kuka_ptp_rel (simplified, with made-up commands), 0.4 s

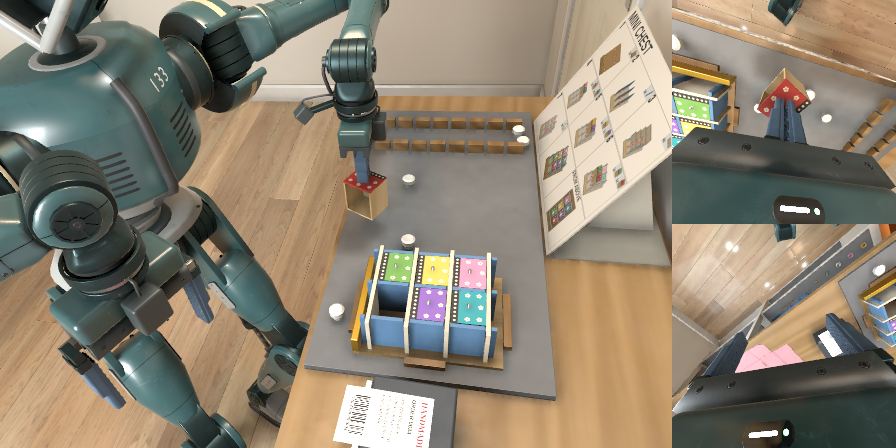R joints 111 52 -89 118 -70 99 -113, 373 -195 257, 0 0 -100, 0 100 0, 110. L joints 108 76 -105 139 -86 88 -90, 298 268 143, 0 0 -100, -46 89 0, 3. Torso joints 360. Base. Camera 749 -303 706, -50 54 -68, 79 60 -11

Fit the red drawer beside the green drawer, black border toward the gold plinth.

L: PTP_REL {A1 4.10, A2 -3.28, A3 5.67, A4 -3.02, A5 8.70, A6 4.84, A7 6.90}
L: GRIP(0.0)
